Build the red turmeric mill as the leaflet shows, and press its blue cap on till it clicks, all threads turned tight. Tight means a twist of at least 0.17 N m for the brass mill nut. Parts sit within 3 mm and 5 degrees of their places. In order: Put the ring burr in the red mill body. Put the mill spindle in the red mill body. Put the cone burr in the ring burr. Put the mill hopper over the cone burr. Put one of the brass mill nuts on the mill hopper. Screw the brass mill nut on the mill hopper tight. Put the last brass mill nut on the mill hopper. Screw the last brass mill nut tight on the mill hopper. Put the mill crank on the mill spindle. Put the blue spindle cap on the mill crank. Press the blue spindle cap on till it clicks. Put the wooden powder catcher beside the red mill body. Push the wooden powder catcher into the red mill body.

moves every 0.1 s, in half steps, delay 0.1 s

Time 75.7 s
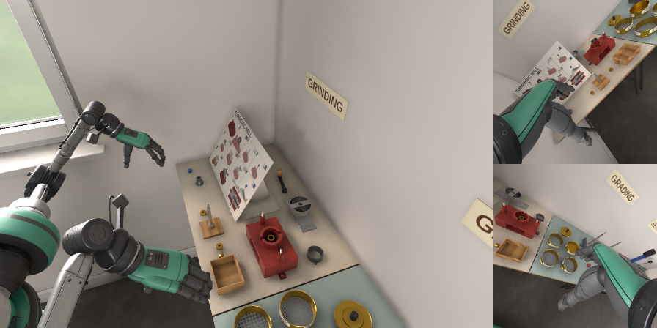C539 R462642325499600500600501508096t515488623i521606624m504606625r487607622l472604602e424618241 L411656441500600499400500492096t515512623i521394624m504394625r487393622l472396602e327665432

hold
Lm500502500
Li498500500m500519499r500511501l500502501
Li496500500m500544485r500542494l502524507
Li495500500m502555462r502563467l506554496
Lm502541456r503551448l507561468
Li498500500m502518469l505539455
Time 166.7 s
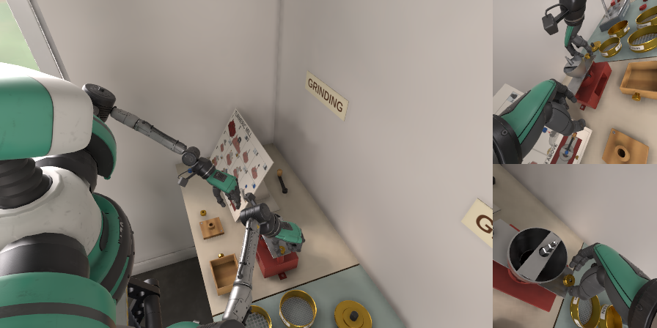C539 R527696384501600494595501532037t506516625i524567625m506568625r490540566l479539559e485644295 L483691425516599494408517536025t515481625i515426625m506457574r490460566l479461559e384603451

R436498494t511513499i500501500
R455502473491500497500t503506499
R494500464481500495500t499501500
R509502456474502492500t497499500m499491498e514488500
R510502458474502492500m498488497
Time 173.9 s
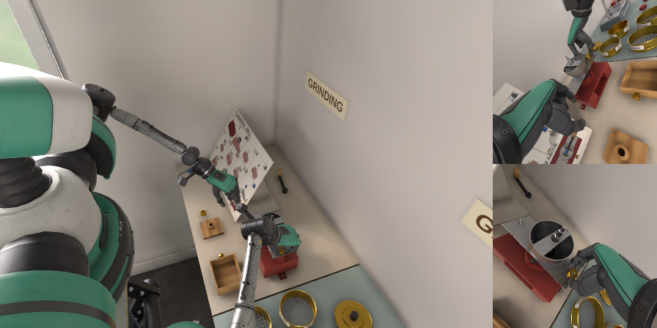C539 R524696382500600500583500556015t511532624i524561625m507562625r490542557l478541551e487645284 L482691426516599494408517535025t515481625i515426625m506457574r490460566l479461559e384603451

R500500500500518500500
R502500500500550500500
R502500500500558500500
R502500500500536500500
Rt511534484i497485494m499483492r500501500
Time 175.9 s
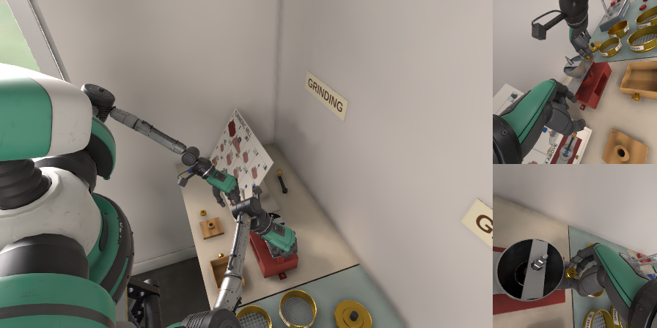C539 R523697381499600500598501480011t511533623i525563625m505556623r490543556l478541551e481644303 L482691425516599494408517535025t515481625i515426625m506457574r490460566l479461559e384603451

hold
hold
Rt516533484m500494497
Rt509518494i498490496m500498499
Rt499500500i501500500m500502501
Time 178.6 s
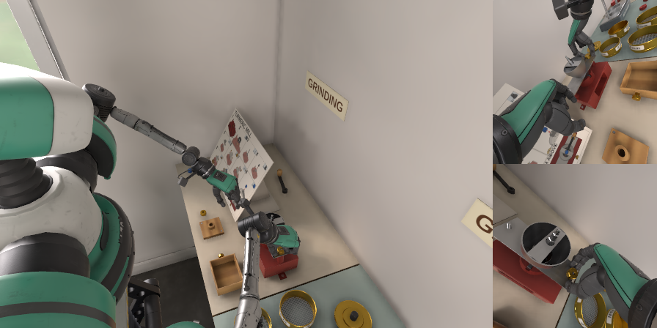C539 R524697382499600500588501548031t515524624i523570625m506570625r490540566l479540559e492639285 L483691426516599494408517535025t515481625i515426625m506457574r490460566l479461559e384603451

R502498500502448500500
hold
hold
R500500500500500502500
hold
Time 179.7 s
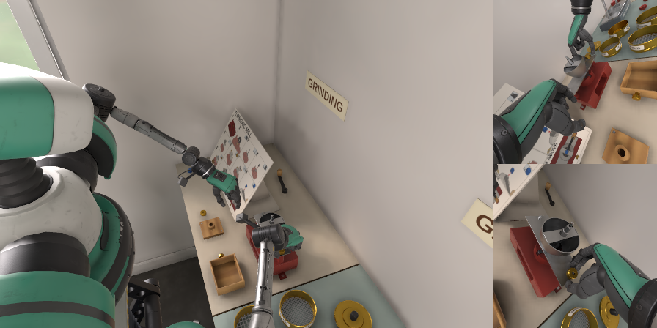C539 R524697382499600500564500577025t515527624i523567625m506566625r490540566l479540559e495636279 L482691426516599494408517535025t515481625i515426625m506457574r490460566l479461559e384603451

Rt500503500i500496500m500495500
Rt500503500i500496500m500495500
Rt500503500i500495500m500495500
Rt501505499i500497499m500497499
Rt502519494i499491497m500492496r500500498l500500498
Rt504531487i498486494m499486492r500500497
Rt504534485i497484494m499484492l501500497
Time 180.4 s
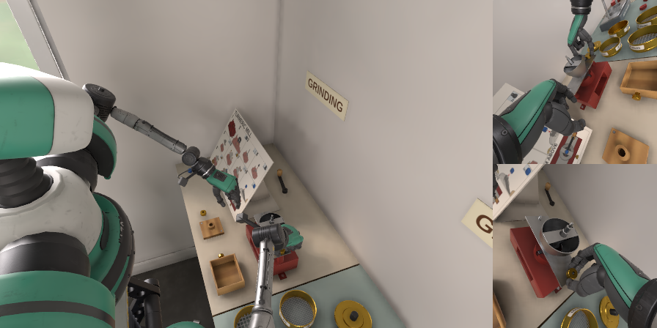C539 R524697382499600500564500577017t515530624i524563625m506561625r490540565l479540558e495636279 L483692426516599494408517535025t515481625i515426625m506457574r490460566l479461559e384603451

Rt504534485i497483494m499483492r500500497
Rt504533485r500500497l501500498
Rr500500497l500500498
Rr500500497l500500498
hold
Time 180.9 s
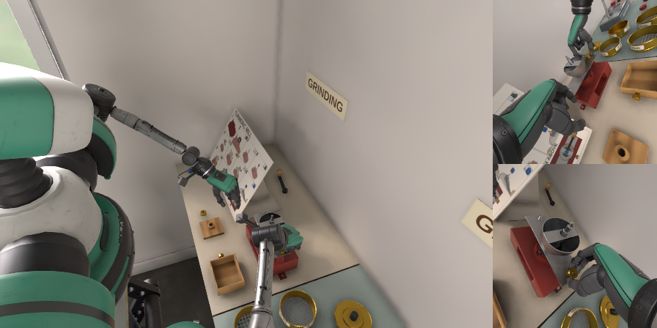C539 R524697382499600501563500577015t515532624i524563625m505561625r491540561l479540555e495636279 L482691426516599494408517535025t515481625i515426625m506457574r490460566l479461559e384603451

R500498500500506500500i497482493r500501497l500501498
R498498502498534500500
R499498504498558500500m501486493l500501498
R499498504498548498500m501487493r499501499
R498498502500522498500
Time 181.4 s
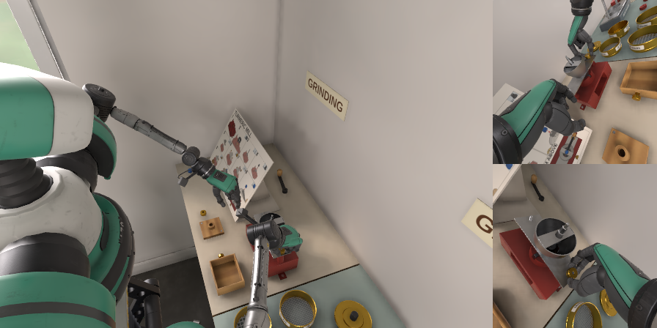C539 R524697382498600500578501563014t513532623i525562625m505559624r491541558l479541552e493639282 L483691426516599494408517535025t515481625i515426625m506457574r490460566l479461559e384603451

R498498502500506500500
Rt509533485r500501499l500501499
hold
R499498504500516500500
R499498504500548500500
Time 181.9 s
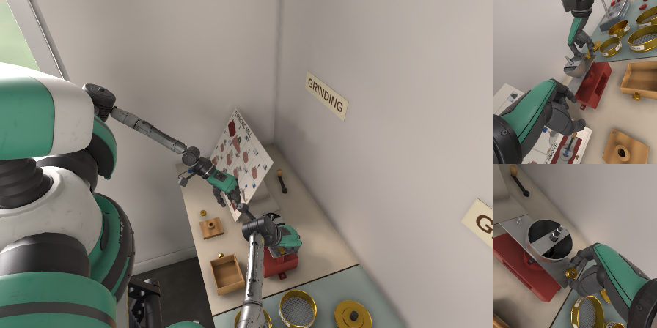C539 R524697381499600500584501554014t512532623i525562625m507559624r490542556l478542551e492640284 L483691426516599494408517535025t515481625i515426625m506457574r490460566l479461559e384603451

R498498502500556500500
R499498504500534500500t511533485i496482493r500501499
R498498502
R498496502500502500500t515533485m498485493
hold
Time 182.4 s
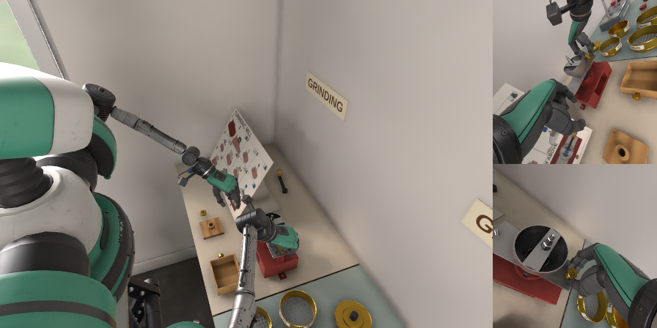C539 R524697381499600500596501528013t508532623i525561625m507560624r490543556l478542551e489642289 L482692426516599494408517535025t515481625i515426625m506457574r490460566l479461559e384603451

R498498502500506500500t516533484m499486493
R499498504500532500500i495482492m500490495
R499498506500556500500e482498553
R497496509500546500500t515533484i496480492m500493497
Rm500498499
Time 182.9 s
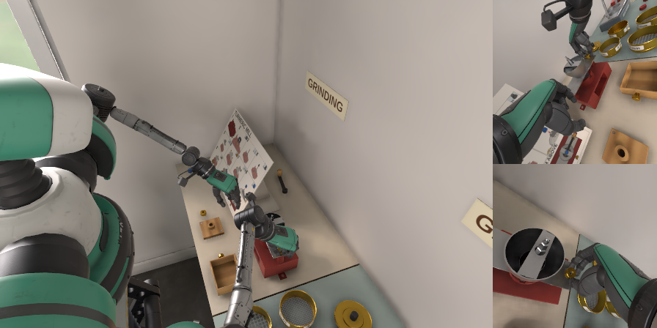C539 R524697380499600500600501504008t510534622i523563625m505551621r490543556l478542551e486642296 L482691425516599494408517536025t515481625i515426625m506457574r490460566l479461559e384603451

R500496510500504500500
Rt517532485i495479491
hold
Li500498501m500500501
Lt500507501i501490502m499499512
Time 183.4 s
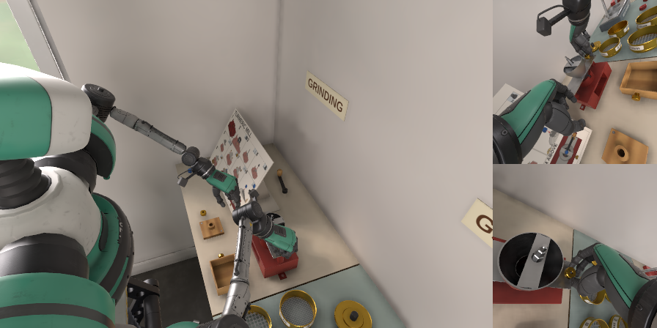C539 R524697380499600499600501499007t510535622i523563625m505552621r490543556l478542551e486642296 L482691425516599494408517535025t515481625i515425626m506457574r490460566l479461559e384603451

Rt518531484m500499500 Lt500518501i504481501m498488532
Lt500523500i505475499m498461546
Lt500523497i506482498m501439536
Rt518529485m500494496 Lt500515497i505489498m502450517
Li503495499m502476502
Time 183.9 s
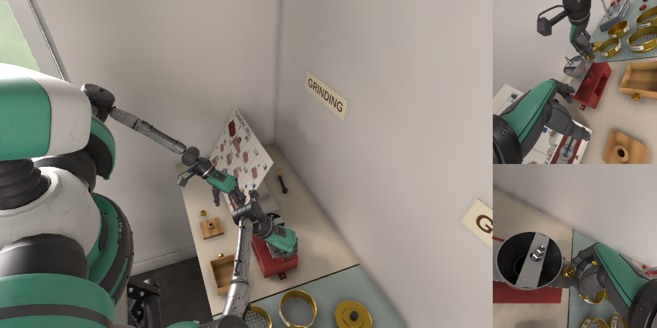C539 R524697380499600499600501499005t511536622i522563625m505550621r490543556l478542551e486642296 L482691425516599494408517535094t515509624i522398626m506402626r490460566l479461559e384603451

Lm501492499
Rm500499499 Lm500497500
hold
Rt515527487i498481492
Rt508513496i499491497
Rt500499500i500501500m500499500
Rm500501500
Rt502499500i500502500m500502501
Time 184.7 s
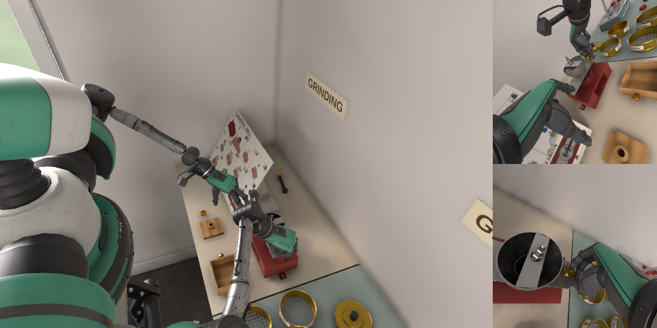C539 R524697380499600499600501499007t510534623i522564625m505547619r490543556l478542551e486642296 L482691425516599494408517535096t515512623i523396625m506394625r490460566l479461559e384603451

Rt503499500i500502500m500504501
Rt503498500i500504500m500506501
Rt505490500i501511500m501518504r500499504l500498504
Rt505488501m501523506l500499503
Rt505490501i501506500m502528506r500498507l501498506
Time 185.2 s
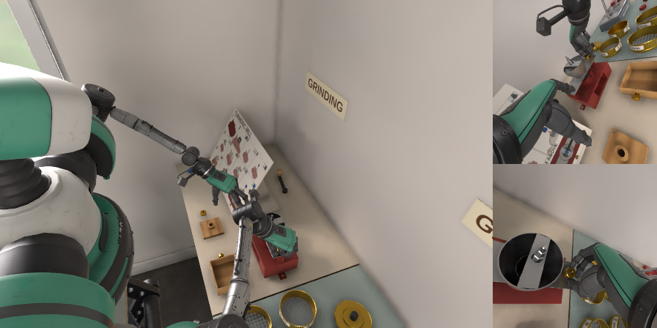C539 R524697380499600499600501499017t512529623i522569625m505553619r490542556l478541552e486642296 L482691425516599494408517535096t515512623i523396625m506394625r490460566l479461559e384603451

Rt501497501i501499500m501515503r500499504l500500503
Ri500497500m500503501l500500503
Rt499502500i500497500m500495500r500500502l500500502
hold
Rt500501500r500500502
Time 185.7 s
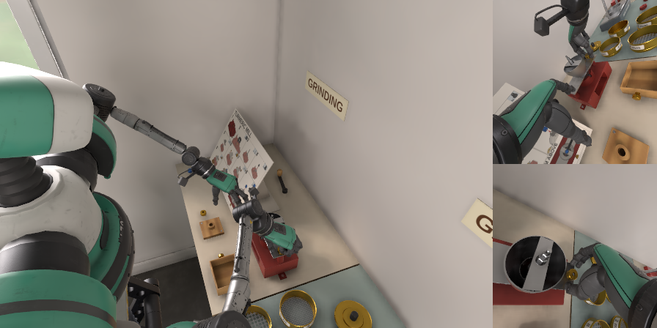C539 R524696382499600500600501500037t515521624i523572625m507573625r490541563l478540558e486642297 L482691426516599494408517535096t515512623i523396625m506394625r490460566l479461559e384603451

R500486500r500500502l500500501
R500468500
R500454500
R500452498l501499501
R496460486501490494500
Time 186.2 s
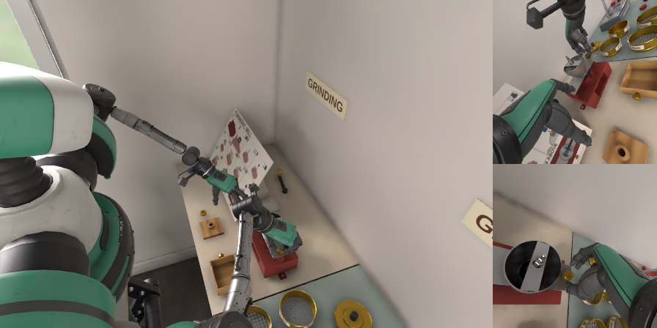C539 R524690382499600500600501500035t515522624i523572625m507572625r490541566l478540559e488640296 L482691426516599494408517535096t515512623i523396625m506394625r490460566l479461559e384603451

R491476469502480488500
R482494452502474486500
R477504443502476488500
R471512444502478488500e505506416
R467518446500478488500
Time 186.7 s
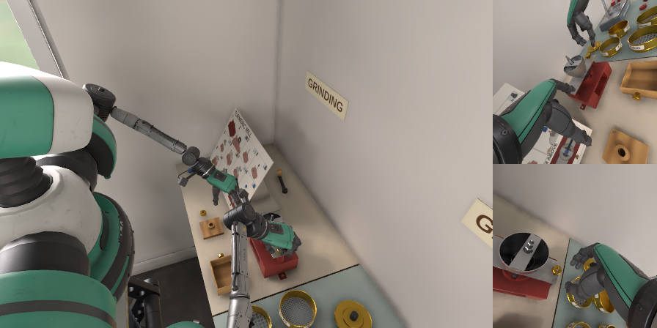C539 R521686374508600502599492515035t515522624i523572625m507572625r490541566l479539560e490642283 L483692426516599494408517535096t515512623i523396625m506394625r490460566l479461559e384603451

R467522455500478490500
R470524462500480490500
R480518475501486494500
R490510487
R498502498500498500500
